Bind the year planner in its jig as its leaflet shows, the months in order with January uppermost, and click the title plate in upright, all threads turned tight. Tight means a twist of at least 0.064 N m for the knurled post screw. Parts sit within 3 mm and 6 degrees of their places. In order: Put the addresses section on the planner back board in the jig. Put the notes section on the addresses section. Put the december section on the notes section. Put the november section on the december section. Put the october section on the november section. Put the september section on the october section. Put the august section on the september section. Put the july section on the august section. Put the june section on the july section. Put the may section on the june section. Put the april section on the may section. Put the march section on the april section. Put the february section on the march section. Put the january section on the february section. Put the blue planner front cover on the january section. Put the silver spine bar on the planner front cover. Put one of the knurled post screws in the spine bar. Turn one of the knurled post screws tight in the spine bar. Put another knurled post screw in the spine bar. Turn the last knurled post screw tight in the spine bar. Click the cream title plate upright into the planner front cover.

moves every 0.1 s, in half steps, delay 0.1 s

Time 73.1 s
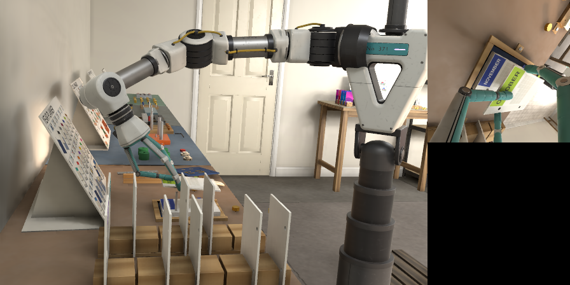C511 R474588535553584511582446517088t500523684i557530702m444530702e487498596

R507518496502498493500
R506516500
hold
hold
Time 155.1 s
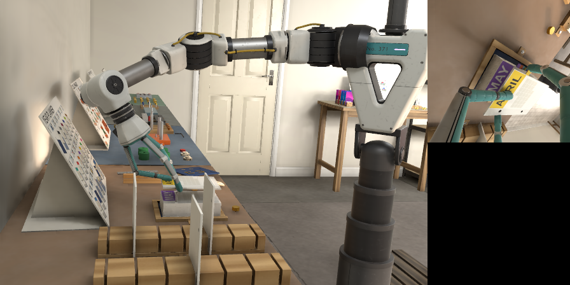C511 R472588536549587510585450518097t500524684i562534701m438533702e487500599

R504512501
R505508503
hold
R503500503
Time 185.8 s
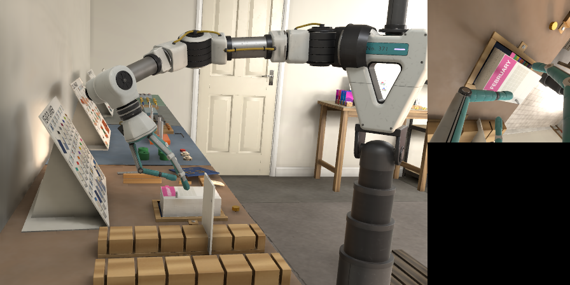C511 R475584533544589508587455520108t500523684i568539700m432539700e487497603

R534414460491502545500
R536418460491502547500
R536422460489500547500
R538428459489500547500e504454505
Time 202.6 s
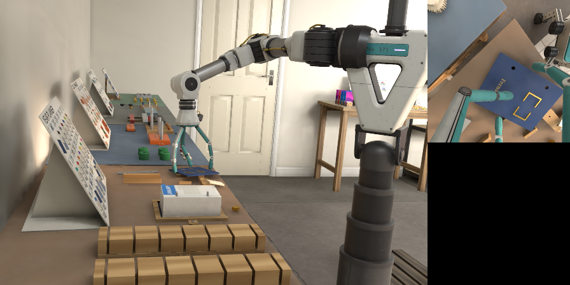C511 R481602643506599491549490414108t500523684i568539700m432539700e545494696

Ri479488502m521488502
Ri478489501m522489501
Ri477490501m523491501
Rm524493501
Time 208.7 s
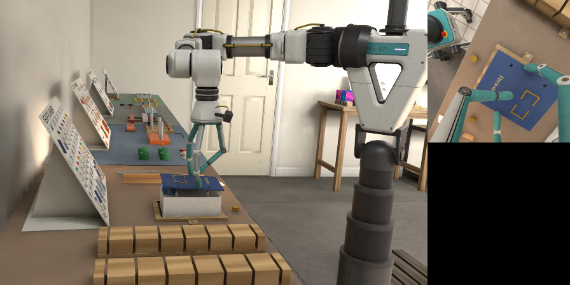C511 R499581541504600501402504480091t500523684i560528702m441529701e489497628

R504498505
hold
hold
R504496501
R504496501
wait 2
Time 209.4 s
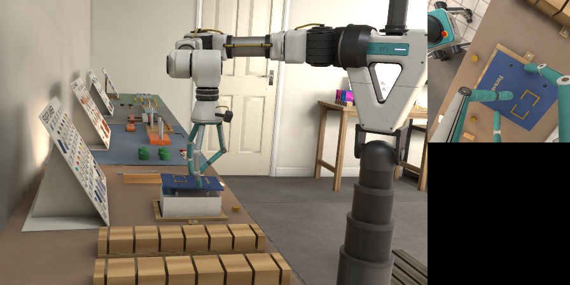C511 R499581541504600501402504480091t500523684i560528702m441529701e489497628

R498500501503500495500
R496502499503498489500
R491506499504498484500
R491506499502496485500
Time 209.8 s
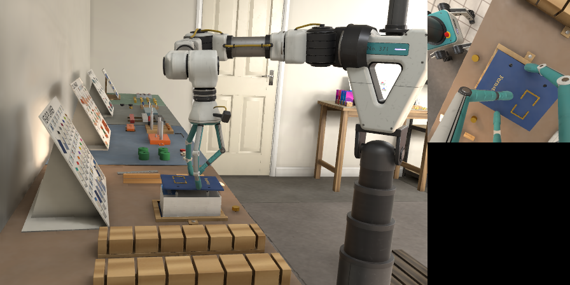C511 R499582541508600502402508480091t500523684i560528702m441529701e489497628

R496508499501498489500
R500508500e499498498
R502506501
R503502503
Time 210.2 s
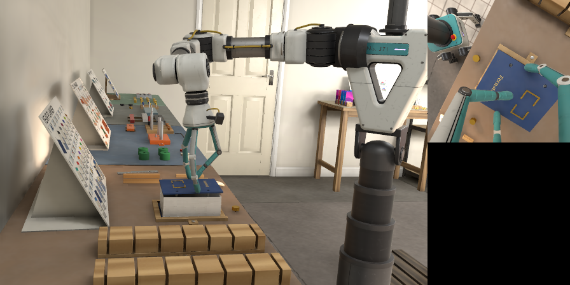C511 R498584541514599503403514479091t500523684i560528702m441529701e489498627

R503500503
hold
R502498499
hold
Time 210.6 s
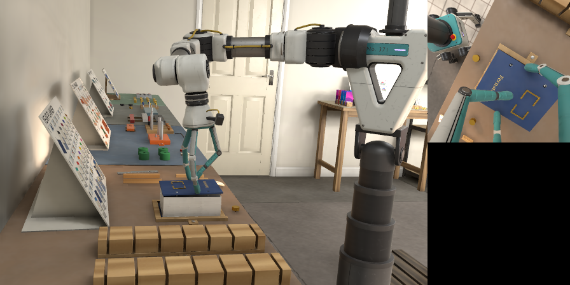C511 R498584542514599503403514479091t500523684i560529702m441529701e489497627

R501498498
R503498497
R506498498
R506498500
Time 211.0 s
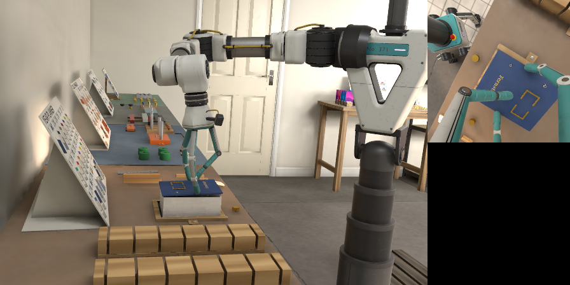C511 R498584541514599503403514479091t500523684i560529702m441529701e488497627

hold
R505498503
R503500503
R502502501
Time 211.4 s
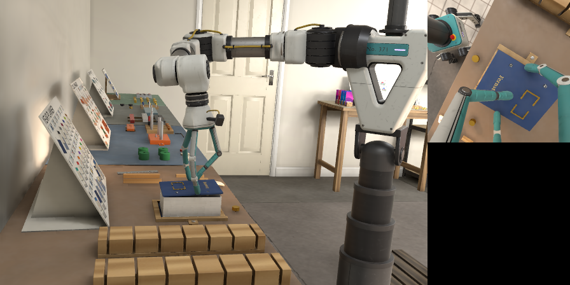C511 R498584541514599503403514479091t500523684i560529702m441530701e488497627

hold
hold
hold
R502498501
hold
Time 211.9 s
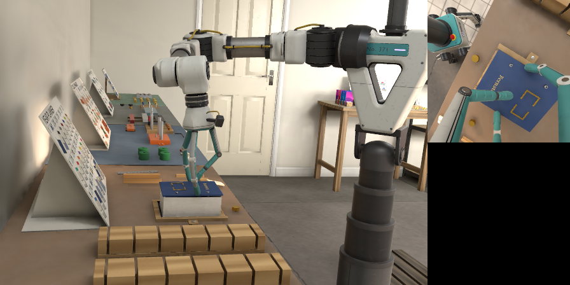C511 R498585541514599503403514479091t500523684i560529702m441529702e488497627

R502502501501500502500
R504504501501500504500
R504504501
hold
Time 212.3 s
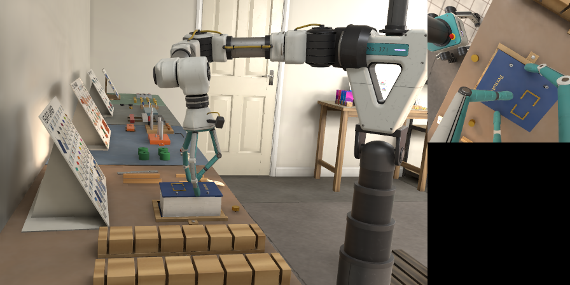C511 R498586542513599503403513479091t500523684i560529702m441529702e488497627

hold
Ri510506500m490506500
Ri512507499m488507499
Ri515509498m485508498
R502500499500500500500i515509497m486507498
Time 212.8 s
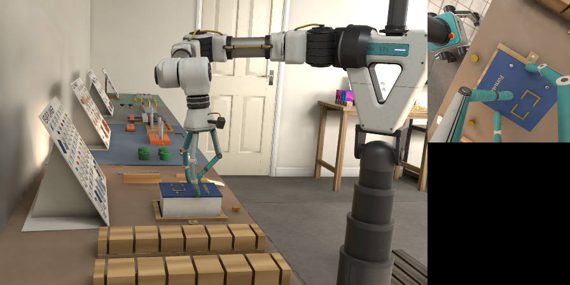C511 R498586542512599503403513479100t500523684i565532702m436533702e488497627

Ri507507498m493506499
Ri500504499m499504499
Ri496502500
Rm502501500
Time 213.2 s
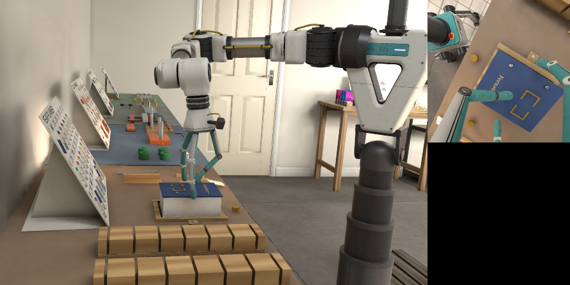C511 R498586541512599503403513479119t500523684i577542699m424541700e488498627

hold
Ri499500500
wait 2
R488472522500510500500t500458507i495498500m504498500
R472452546501522502500t500445489i490495500m509495500
R447460581501536504500t500456481i490494500m510495500
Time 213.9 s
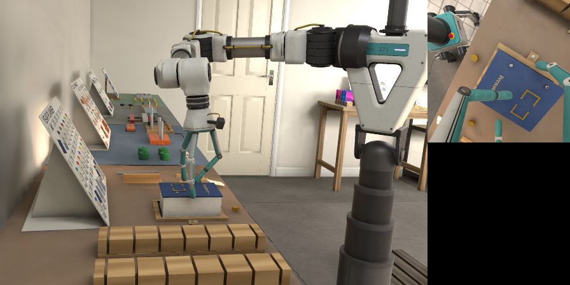C511 R498586542512599503403513480109t500514687i573542700m427542700e489497628

R433486608503548503500t500486481i490494500m510495500
R421508625505556503500t500504493i490494500m510495500
R417518630505560503500t500503499i489494500m510494500
R415520631506560505500t500504500i489494500m510494500
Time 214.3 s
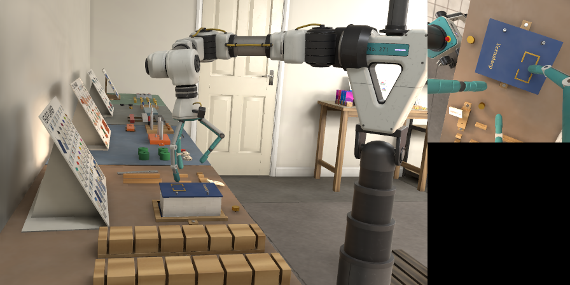C511 R487582557512599501401511504097t500473668i559534699m440535700e493495643

R415522631506560505500i489494500m510494500
R417520630504560505500i489494500m510494500
R417520632504560507500i490494500m510494500
R417520632504560507500i490494495m510494500
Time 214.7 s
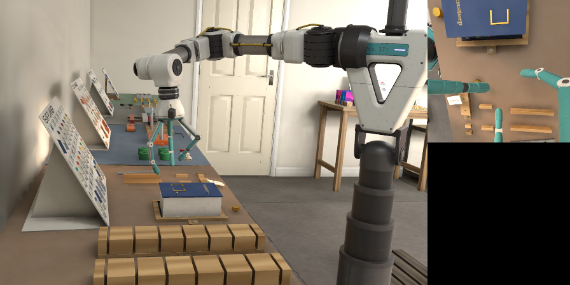C511 R472586579510599500408509538074t500477668i545526699m453527700e501493658

R417520632504560507500i490494485m510494492e537492553
R415520631502558508500i490494475m510494481e532496543
R415520631503558510500i490494474m510494471e528500535
R417520630503560510500i491495484m509495477
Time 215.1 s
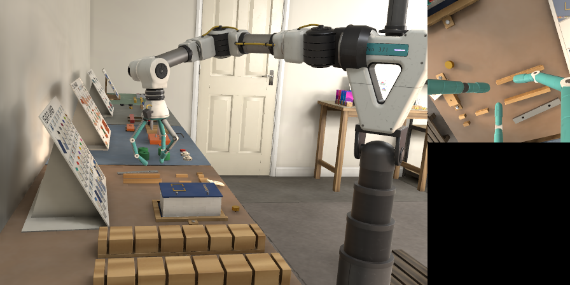C511 R458590601507600499426506567051t500477668i530518684m467519691e508491668

R420524627503558510500i498499493m509495487
R430532612502550508500i498499498m503499496
R445538588502540508500i498498499m503498499
R466530554502524506500i497498500
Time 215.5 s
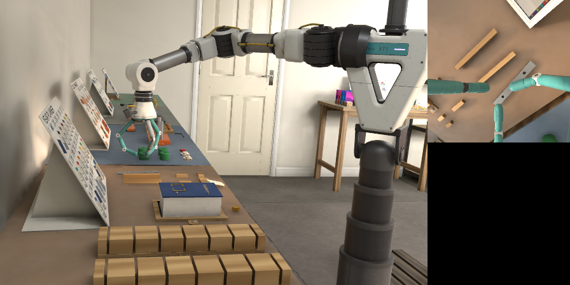C511 R444594622502600499452502588037t500477668i523514667m478513668e511490672

hold
hold
hold
hold
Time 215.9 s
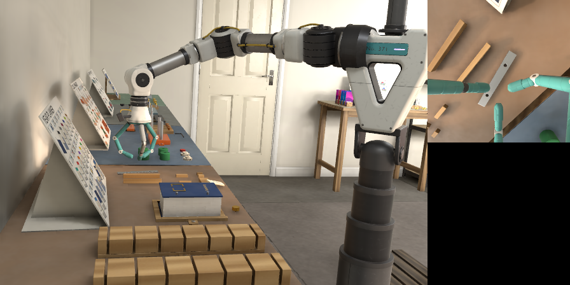C511 R439599629500600499462501592034t500477668i521512667m479512667e511490672

hold
hold
R504496499
R505496496
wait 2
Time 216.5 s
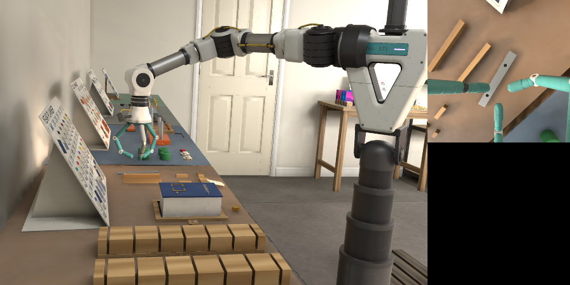C511 R439599629500600499462500592034t500477668i521512667m479512667e511490672

hold
hold
R502522499
R502546499
R502560499502500499500
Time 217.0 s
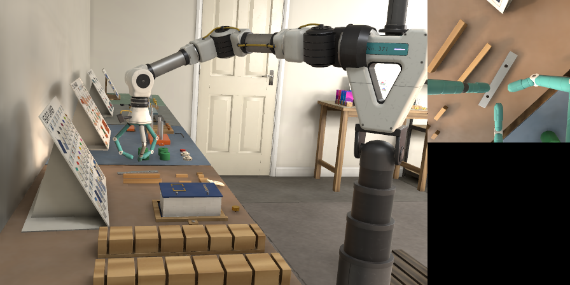C511 R439600628500600499462500592034t500477668i521512667m479512667e511490671

R502556499
R502540501
R504526501
hold
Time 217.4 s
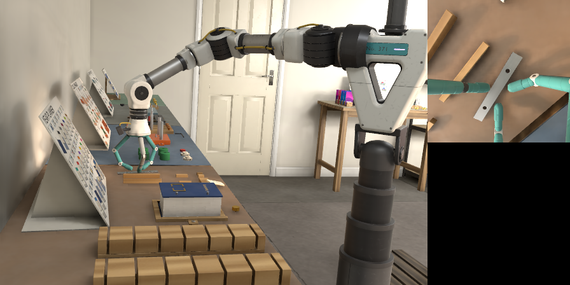C511 R439610628500600500462500592034t500477668i520512667m479512667e507492667

hold
hold
Rt500503500i498499500m502499500
Rt500505500i496498500m504498500
Rt500505500i496498500m504498500
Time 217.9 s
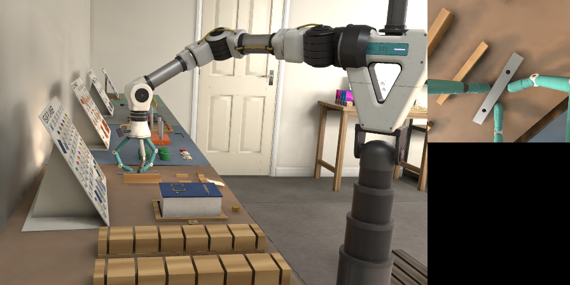C511 R439611628500600500462500592033t500478668i520511667m480511667e507492667

Rt500505500i496498500m504498500
Rt500501500i496498500m504498500
Ri496497500m504497500
Rt500499500i500499500m504497500
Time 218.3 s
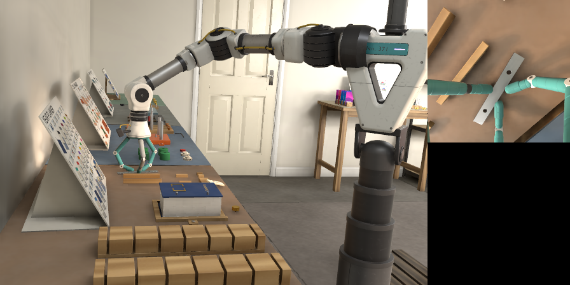C511 R439611628500600500462500592023t500482668i515510668m484510668e507492667

R504500499m504497500
Rm504497500
Rm504496500
Rm504496499
Rm505495499
Rm501497499
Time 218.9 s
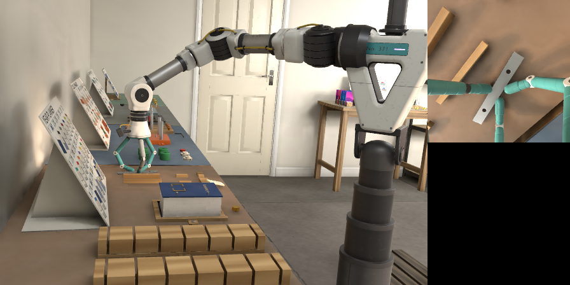C511 R439611628500600500462500592020t500481668i515509668m490508669e507492667

Rt500503498i497498498m503496497
R504498499t500505497i495497497m504495496
R504490499
R503476497i497498499
R509454489
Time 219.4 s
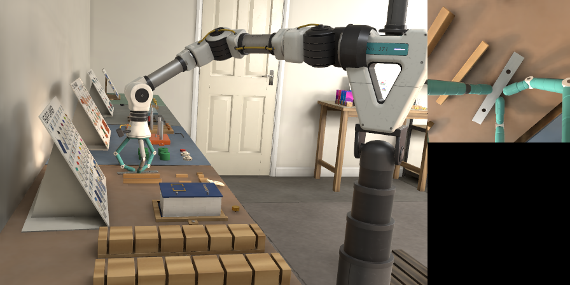C511 R439611628500600500462500592016t500482666i512508666m491507667e507492667

R517436474500502500500
R533438444500504500500t500504499e508500512
R549450414500506500500
R558464390500506500500t500504498
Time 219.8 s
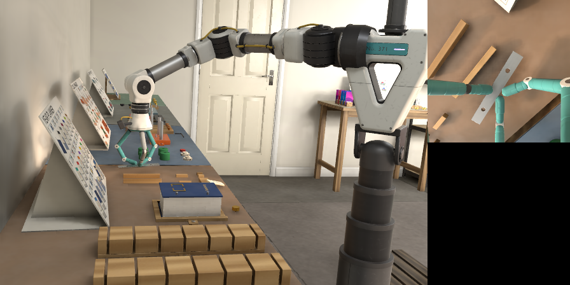C511 R441603625500600500463500593014t500482666i511507665m493507667e509491670

R564472380500506500500
R567476379499506498500
R569478378499506498500
R567478379499508498500
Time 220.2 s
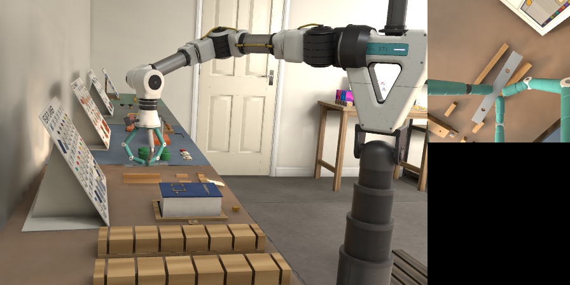C511 R451598606500600500466500594014t500483667i511507665m493507667e507491667

R567478377
R567478377500508500500
R569476376
R569476378500508500500
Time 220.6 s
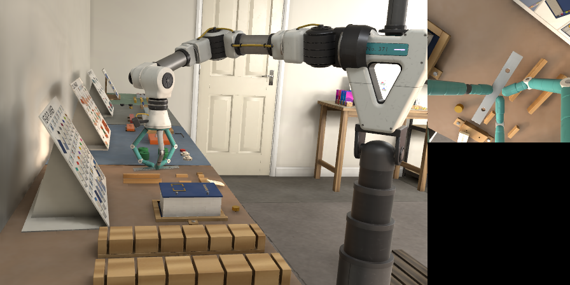C511 R461595585500600500470500595014t500483667i511507665m493507667e502493660

R567476377i500499500m501496499
R567478379500508500500
R567478377e462508411
R569478378500508500500e465504406
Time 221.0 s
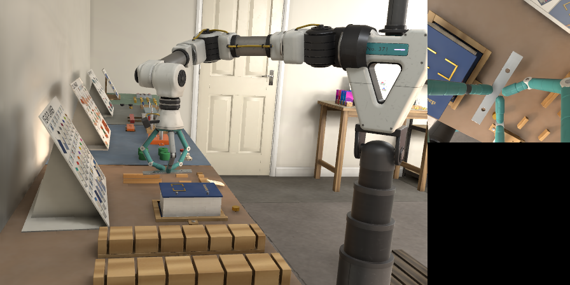C511 R472591565500600500473500596014t500483667i511507666m493507667e495495647

R567476379
R567478379500506500500
R565480384500506500500
R555496401498506501500
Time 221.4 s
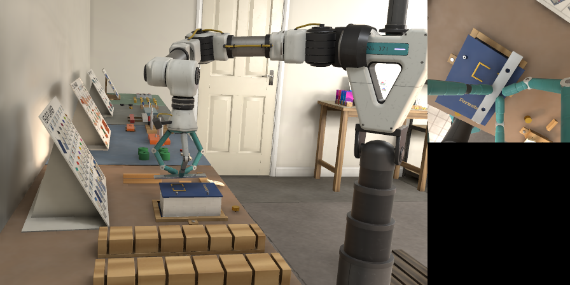C511 R483588544500600500477500597014t500483667i511507666m493507667e489496630

R542510426t500505497i500498500m500495500
R527516458
hold
hold
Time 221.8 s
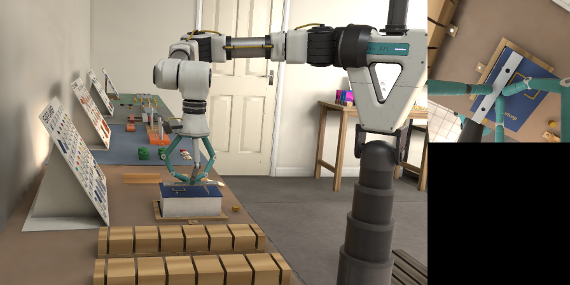C511 R490589530500600500480500598014t500483666i511507666m493507667e487498617

R504498501500502500500
hold
hold
R502496499500500500500
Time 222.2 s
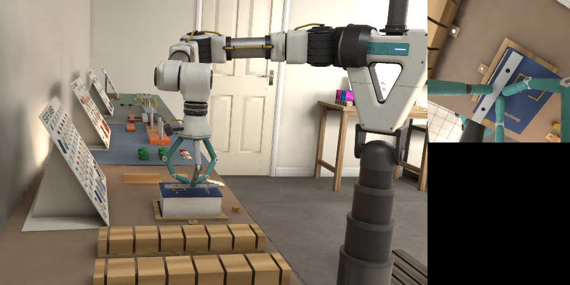C511 R491590529500600500480500598014t500483666i511507666m493507668e487499617

R502500501496500499500
R502504501488498502500
R504508505482498501500
R506510505478498503500
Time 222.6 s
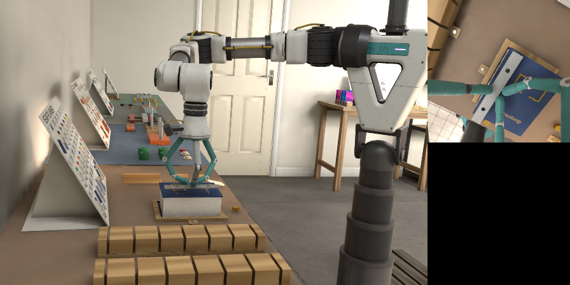C511 R490590529500600496480504598014t500483666i511507666m493507668e487499618

R504512505480498502500
R502512501
R502510501
hold
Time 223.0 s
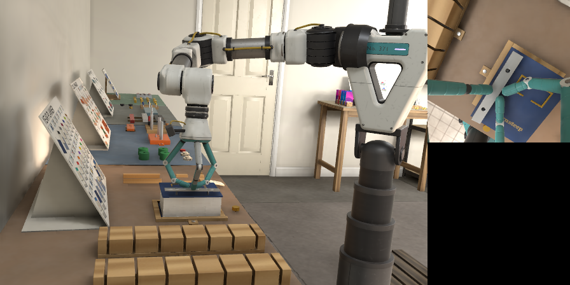C511 R491593529499599486479513597014t500483666i511507666m493507668e488499625

hold
R502498501
hold
R502500499
hold
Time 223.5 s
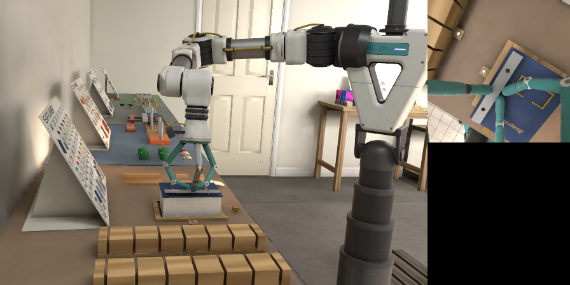C511 R491593529499599486479513597014t500483666i511507666m493507668e488499625

hold
R504498499
R506498498
R506498500
hold
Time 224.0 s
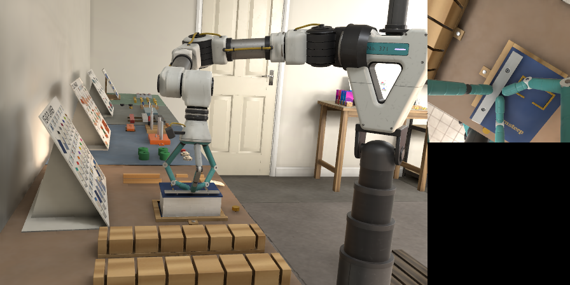C511 R491594529499599486479513597014t500483666i511507666m493507668e488500625

R504500501
R502502501
hold
hold
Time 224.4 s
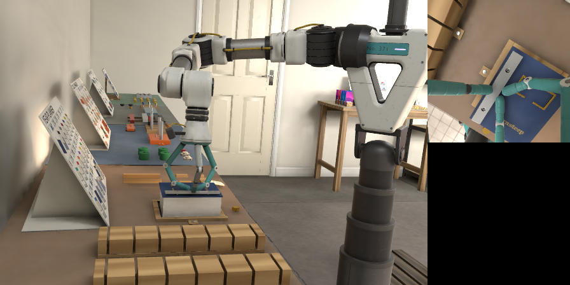C511 R491594529499599486479514597014t500483666i511507666m493507668e488500625

hold
R502498501
hold
Ri501498500
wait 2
R502498501
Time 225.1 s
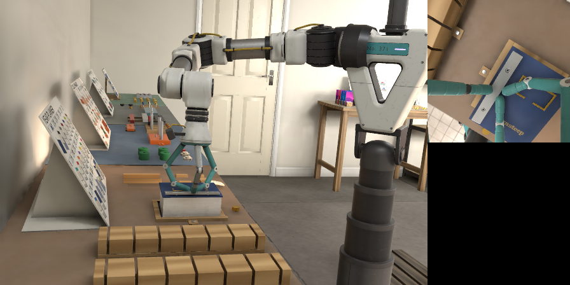C511 R491594529499599486479513597014t500483666i511507666m493507668e488500625

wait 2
R502498501t500502499i500499500m500498499
Rt500501500i500500501m500500501
Rt500499500i501501500m499501500
Rt500498500i502501500m498501500
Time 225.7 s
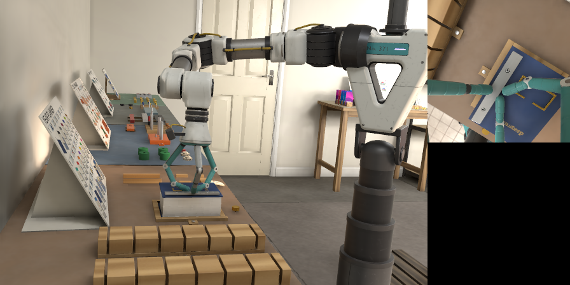C511 R491595529499599486479514597014t500482666i511507666m493507668e488500625

Rt500497500i503502500m497501500
Rt500493501i507504501m490505500
Ri507504501m489505500
Rt500498501
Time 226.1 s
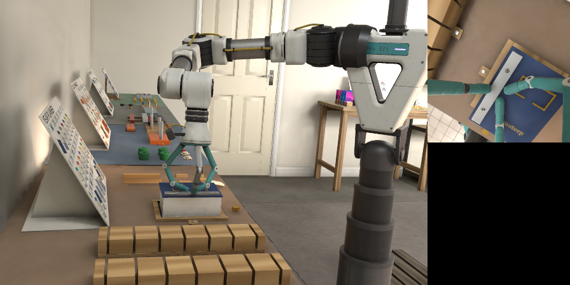C511 R491595529499599486479513597023t500479667i515509667m489509668e488500625

hold
Rm498500500
hold
hold
R502482501
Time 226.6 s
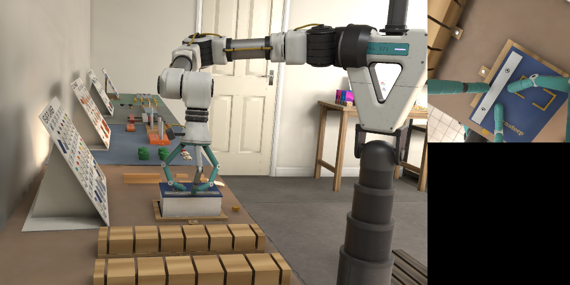C511 R491595529499599486479513597034t500477668i520512667m480512668e488500625

R502468501
R502456501
R502454499
R502466499
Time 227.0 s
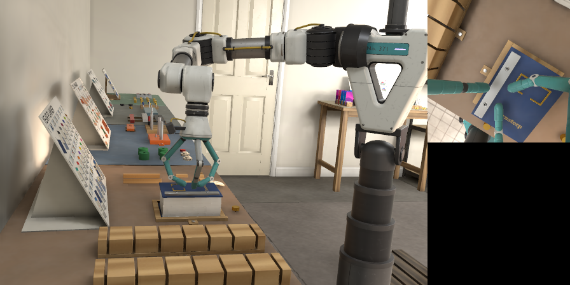C511 R491590529499599486479514597034t500477668i520512667m479512668e489499626

hold
hold
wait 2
Rt500505506i493496505m507496505
hold
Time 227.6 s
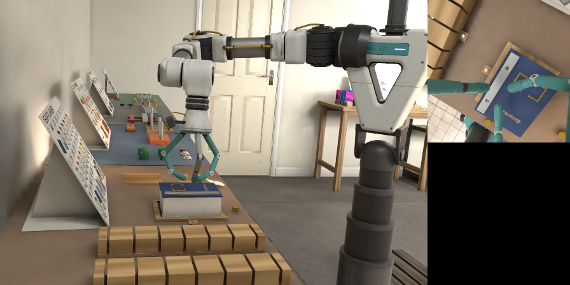C511 R491587529499599486479513597034t500477668i520512667m479512668e489498627

Rt500505505i493496504m507496504
Rt500506505i493495504m507496504
Rt500506505i493495504m507496504
Rt500506505i493495504m508496504
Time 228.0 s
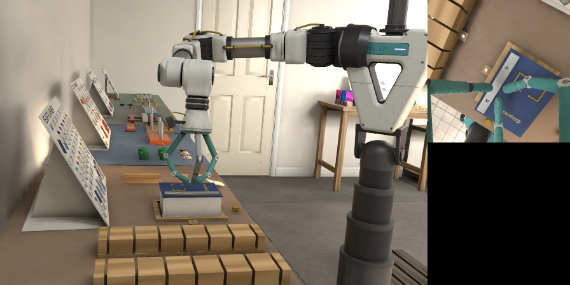C511 R491587529499599486479513597017t500483675i512507674m487507674e489498627

Rt500506504i492496503m508495503
Rt500506504i492496503m508495503
Rt500506504i492496503m508495503
Rt500506504i492496503m508496503
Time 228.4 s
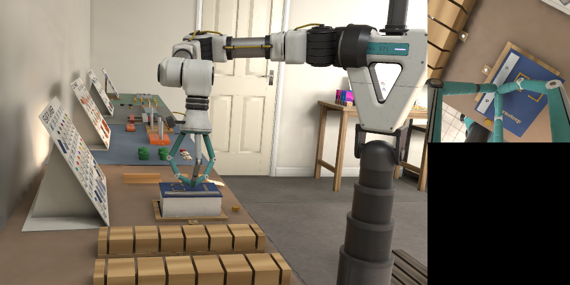C511 R491587529499599486479513597000t500491682i504502680m495502680e489498627

Rt500507504i491496503m509496503
Rt500507503i492497502m508496502
Rt500507503i494498503m506498503
Rt500506503i497499503m504499503
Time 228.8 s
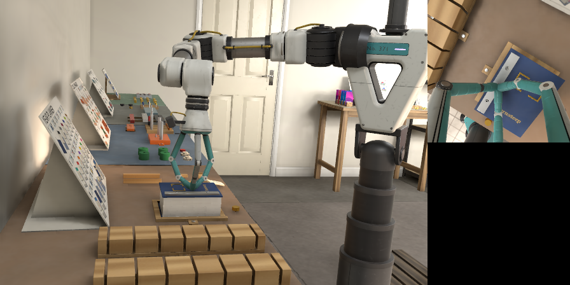C511 R491587529499599486479513597000t500493690i504501688m495502688e489498627

R512482505500502500500t500503504i498500504m502499504
R527454513502508499500t500499504i500500504m500500504e502482512
R554440525506518498500t500496505i501501504m498501504
R586452541511530496500t500496503i503502504m496502504
